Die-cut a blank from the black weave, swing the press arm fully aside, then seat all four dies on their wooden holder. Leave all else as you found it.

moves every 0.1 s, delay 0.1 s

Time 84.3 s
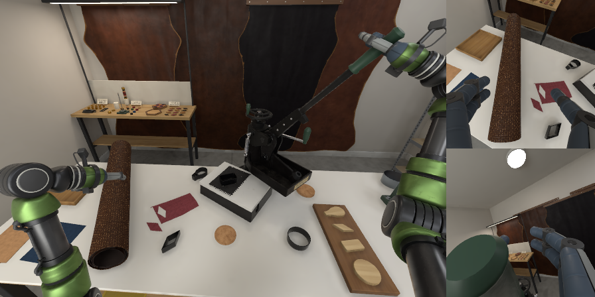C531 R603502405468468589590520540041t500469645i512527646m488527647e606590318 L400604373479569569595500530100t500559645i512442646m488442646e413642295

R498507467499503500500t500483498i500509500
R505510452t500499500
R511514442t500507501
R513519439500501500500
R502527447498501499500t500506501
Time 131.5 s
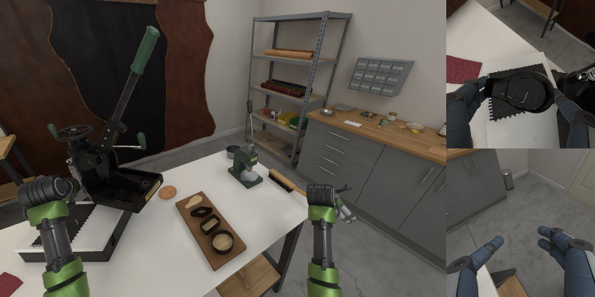C531 R618647376574567498498499400055t500464645i512536647m488536646e561654286 L354632373440578518529500596097t500556645i512442646m488442647e412645288

L575483504500508499500
L575485504499508499500
L575487504499508500500
L575488505500508500500
L575491507500508500500
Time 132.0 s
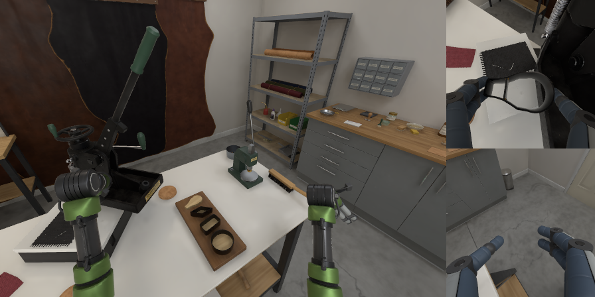C531 R618648376574567498498499400055t500464645i512536647m488536646e561654286 L383626375443578524540500592097t500556645i512442646m488442647e424647290

L575494509500508500500
L575498512500508500500
L574502516500508500500
L572506520500508499500
L569511524500508499500
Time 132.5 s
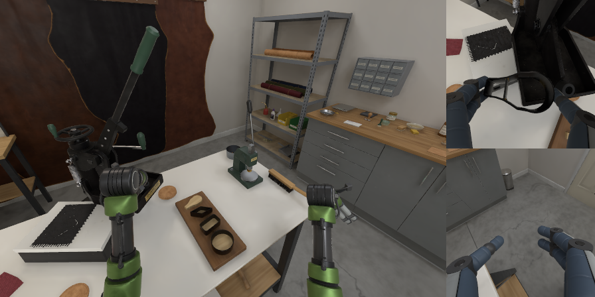C531 R618648376574567498498499400055t500464645i512536647m488536646e561654286 L413625379445578530549500587097t500556645i512442646m488442647e436648292

L566516528500508499500
L563521531500508500500
L560527534500508500500
L556532536501508500500
L552537537501507500500
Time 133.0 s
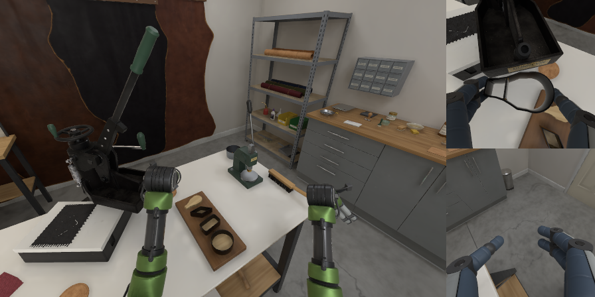C531 R618648376574567498498499400055t500464645i512536647m488536646e560654286 L440634393449578536559501581097t500556645i512442646m488442647e449647293

L549541537501507499500
L545544537500506499500
L542546537500506499500
L538546534501506500500
L532544530501505500500
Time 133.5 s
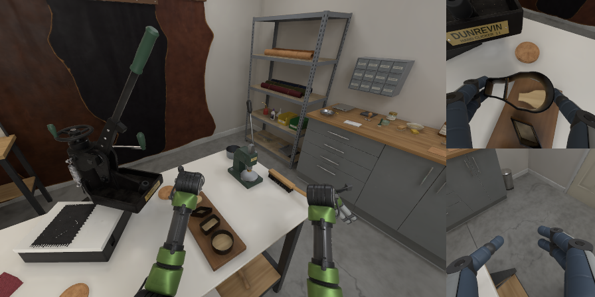C531 R618648376574567498498499400055t500464645i512536647m488536646e560654286 L457650406452579539564501576097t500556645i512442646m488442647e454645295

L522539520501504500500
L512532511
L504522504
hold
hold
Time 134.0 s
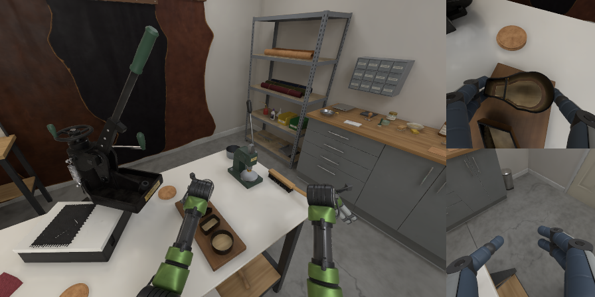C531 R618648376574567498498499400055t500464645i512536647m488536646e560654286 L465663413454578542568501574097t500556645i512442646m488442647e457643296

hold
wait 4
L498499498
hold
hold
hold
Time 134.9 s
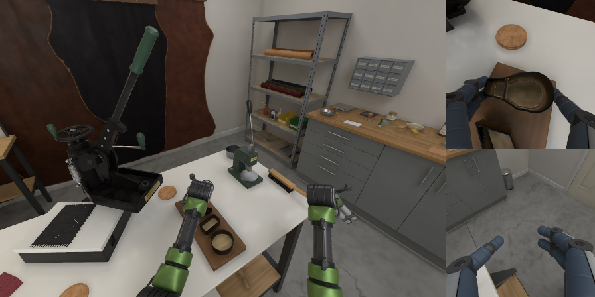C531 R618648376574567498498499400055t500464645i512536647m488536646e560654286 L464664413454578542568501574097t500556645i512442646m488442647e456644296

hold
L499500499
L499503499
L499506499
L499508499
L499509499
L499508498
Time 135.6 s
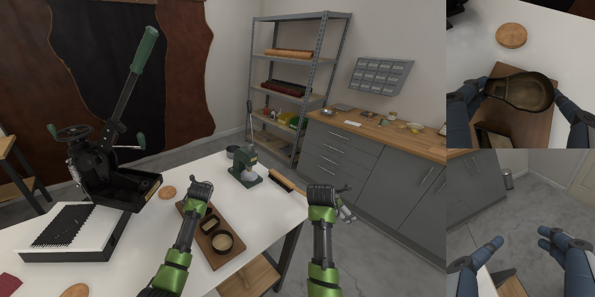C531 R618648376574567498498499400055t500464645i512536647m488536646e560654286 L464666413454578542568501574097t500556645i512442646m488442647e456644295

L500507498
L500505498
hold
hold
L499499499
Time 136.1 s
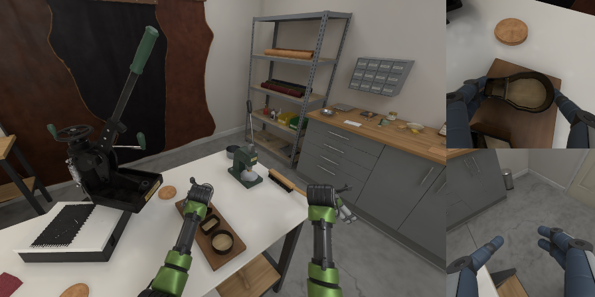C531 R618648376574567498498499400055t500464645i512536647m488536646e560654286 L464669413454578542568500574097t500556645i512442646m488442647e456645295

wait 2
Lt500485500i500513501m500513501
L500497499t500501500i500500501m500500501
L501488498t500501500i500498500m500498500
L503477496t500502500i500497500m500497500
L507465490t500503500i500497500m500497500
L511456484t500509500i500493500m500493500
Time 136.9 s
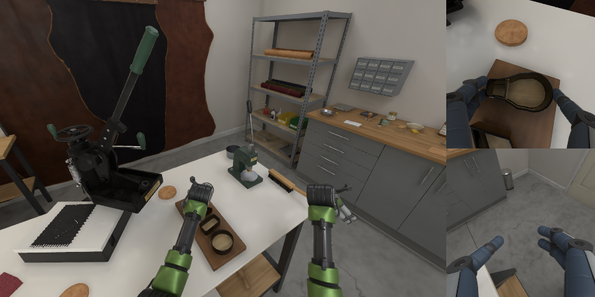C531 R618648376574567498498499400055t500464645i512536647m488536646e560654286 L465667413454578542568500574102t500559645i512439647m488439647e456644295

L508447476t500516500i500491500m500490500
L503440470i500491500m500490500
L498436465i500493500
L495435463
L494434463
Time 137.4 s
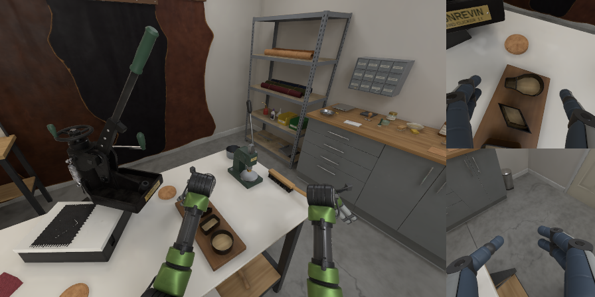C531 R618648376574567498498499400055t500464645i512536647m488536646e560654286 L467647404454578542568500573126t500575645i512427646m488427647e458644295

L494434463
L494436464
L494441466
L495450472
L496462478
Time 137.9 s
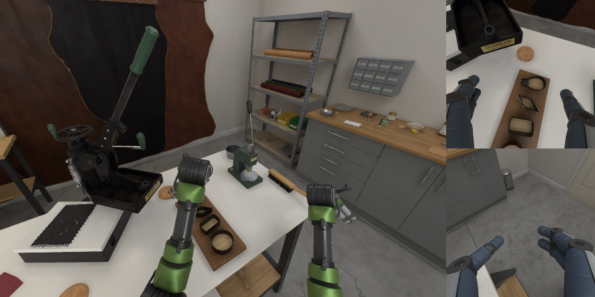C531 R618648376574567498498499400055t500464645i512536647m488536646e560654286 L465622391454578543568500573126t500575645i512426647m488426647e460641298

L497476486
hold
hold
hold
hold
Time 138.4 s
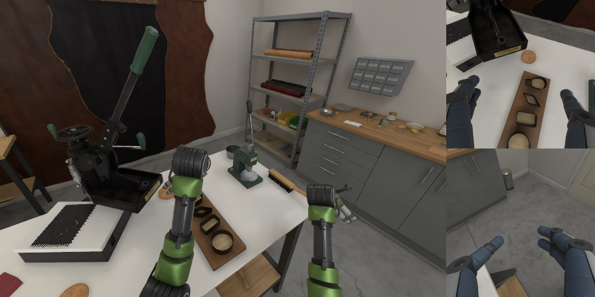C531 R618648376574567498498499400055t500464645i512536647m488536646e560654286 L464612385454578542568500574126t500575645i512426647m488426647e462638301

hold
hold
hold
hold
hold
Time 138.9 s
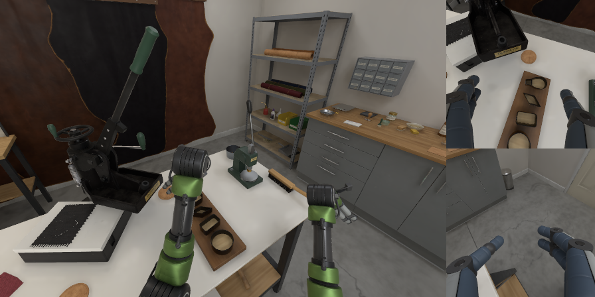C531 R618648376574567498498499400055t500464645i512536647m488536646e560654286 L464612385454578542568501574126t500575645i512426647m488426647e462638301

hold
hold
hold
hold
hold
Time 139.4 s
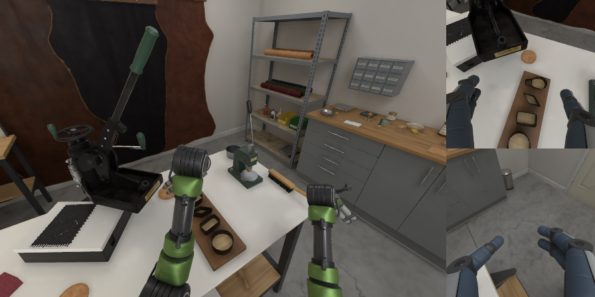C531 R618648376574567498498499400055t500464645i512536647m488536646e560654286 L464612385454578542568500574126t500575645i512426647m488426647e462638301

done
